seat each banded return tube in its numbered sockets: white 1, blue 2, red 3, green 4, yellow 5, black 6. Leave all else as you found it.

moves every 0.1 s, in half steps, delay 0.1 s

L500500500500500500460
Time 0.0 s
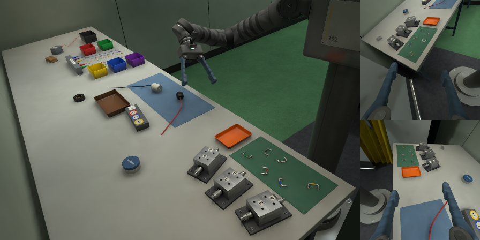C536 R504628483520561423414474457124e547622585 L625633383426566513547537580124e751560379

L489500504492508501460
L472498511479518502460
L450500520465532504500
L431504524453544504460
L420510526443552502460
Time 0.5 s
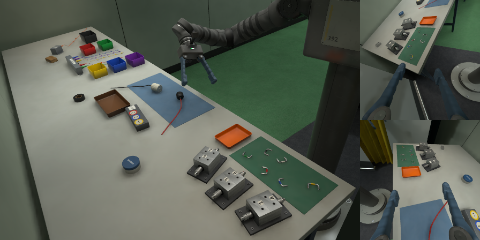C536 R504628483520561423414474457124e547622585 L619634385427567514557549566081e748570375

L414514525439556501460
L414516527439556499460
L414518527440558497474
L416520530440560493500
L417522530441562490500
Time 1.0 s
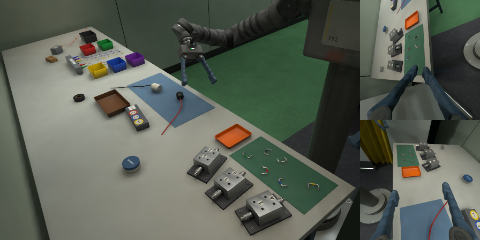C536 R504628483520561423414474457124e547622585 L604637390432572513573565522015e733595367

L417524530443562488500
L419524530446564486500
L419526530448566485500
L422526529451566481500
L424528529453568479500
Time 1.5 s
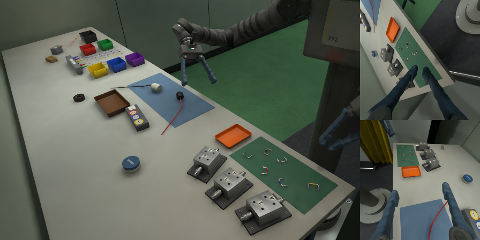C536 R504628483520561423414474457124e547621585 L589642396444582511575556466015e704610362

L426528528455570478500
L426530528457570476500
L428532528462572473500
L428532528464572471500
L430534526469572470500
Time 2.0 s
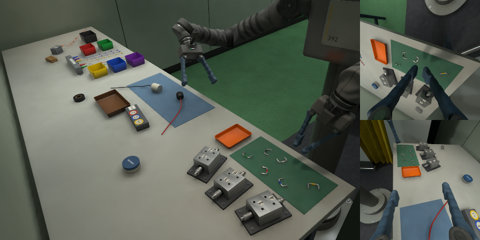C536 R504628483520561423414474457124e547621585 L574648401463592509554529421015e674610362

L437534523473568471500
L446532521479562472500
L461524515485548479500
L476516510
hold
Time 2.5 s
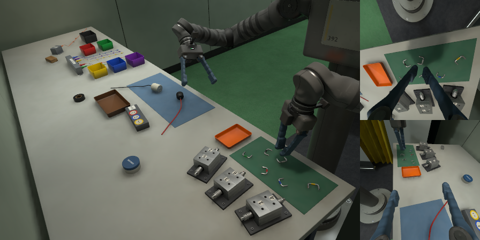C536 R504628483520561423414474457124e547621585 L563654405484599505520508402015e650606368

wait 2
L500500500
L500500500500500500500
L509518495502500490500
L524546490506500477500e490510510
L528560491509500471500
